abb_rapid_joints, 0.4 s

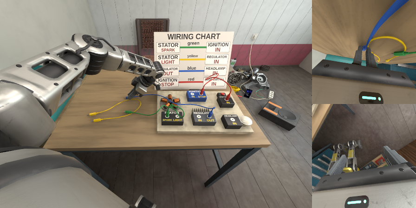R joints 157 82 -121 122 -63 115 -136, 280 -350 324, 0 0 -100, 0 -100 0, 110. L joints 86 30 -124 58 83 -93 -32, 484 401 21, -31 59 -74, -88 -47 0, 12. Torso joints 399. Base. Head 29 46. Camera 111 39 474, 61 33 -72, 48 -88 0
T_ROB_R: MoveAbsJ [157.2,82.1,-121.1,122.1,-62.7,115.1,-136.2], vmax, fine, tool0;
T_ROB_R: g_MoveTo 110.0;
T_ROB_L: MoveAbsJ [85.9,30.4,-123.7,57.7,83.0,-93.0,-32.4], vmax, fine, tool0;
T_ROB_L: g_MoveTo 12.5;
Set_torso [399.2];
Set_base [0.0,0.0,0.0];
Set_head [28.7,45.8];

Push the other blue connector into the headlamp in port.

T_ROB_L: MoveAbsJ [89.6,32.6,-121.5,61.4,84.5,-95.8,-31.0], vmax, fine, tool0;
T_ROB_L: g_MoveTo 0.3;
Set_base [-0.2,0.0,0.0];
